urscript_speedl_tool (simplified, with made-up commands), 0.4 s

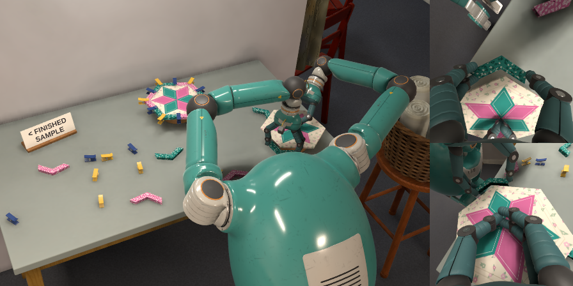R 337 1294 1555, -45 57 -69, -78 13 61, 0, tips 0 -6 145, 12 2 146, -12 2 145. L 288 1309 1448, -4 100 -7, -89 -1 45, 82, tips 0 51 146, 12 -49 147, -12 -47 147. Base. Camera 2182, 3 67 74, 100 -5 0

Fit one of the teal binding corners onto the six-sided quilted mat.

right: speedl(in_tool([0.000, 0.001, -0.001, 0.00, 0.00, 0.00]), a=5)
right: rq_move(255)
right: set_thumb([0.000, 0.000, 0.000])
right: set_index([0.000, 0.000, 0.000])
right: set_middle([0.000, 0.000, 0.000])
left: speedl(in_tool([-0.032, -0.021, -0.004, 0.00, 0.00, 0.00]), a=5)
left: rq_move(120)
left: set_thumb([0.000, 0.000, 0.000])
left: set_index([0.000, 0.000, 0.000])
left: set_middle([0.000, 0.000, 0.000])
set_base([0.000, 0.000, 0.000])
